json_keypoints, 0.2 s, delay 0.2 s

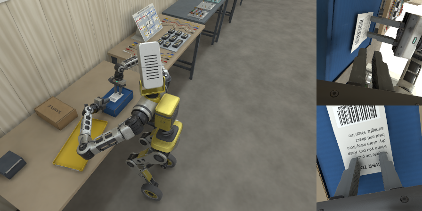R 401 -138 92, 3 26 -96, 100 -6 1, 30. L 398 1 129, -6 -95 -31, -2 -31 95, 10. Base. Camera -345 850 1199, 26 -65 -72, -92 -40 3
{"right": {"points": [397.9, -169.7, 208.1, 376.4, -136.5, 92.1, 426.4, -139.5, 92.8]}, "left": {"points": [405.0, 115.3, 166.2, 397.8, -3.3, 143.7, 398.5, 6.0, 114.9]}, "base": [0.0, 0.0, 0.000]}

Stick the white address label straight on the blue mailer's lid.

{"right": {"points": [398.6, -169.9, 202.3, 375.5, -137.1, 86.4, 425.9, -140.1, 86.5]}, "left": {"points": [398.9, 160.0, 198.8, 391.3, 41.4, 176.3, 391.9, 50.7, 147.5]}}
